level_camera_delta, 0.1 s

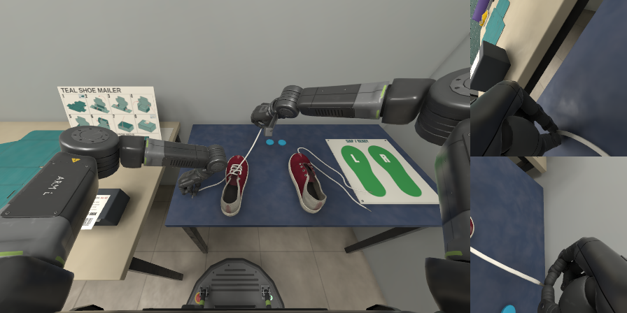R 118 424 534, 26 90 34, -81 1 59, 0, tips 18 40 107, 19 52 109, 7 44 65, -10 42 57, -22 41 52. L -175 584 308, -5 96 -29, 99 1 -17, 0, tips 15 -39 125, 17 -52 126, 6 -44 65, -10 -42 57, -22 -41 52. Base. Head 0 46. Camera 602, 0 76 65, 100 0 0

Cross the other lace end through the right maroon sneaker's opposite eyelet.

R500500500t501506497i501495497m500500501r499499501l501499500 L499503493500500500500t500497498i499501499m500500504r500500503l501501502 B500500500
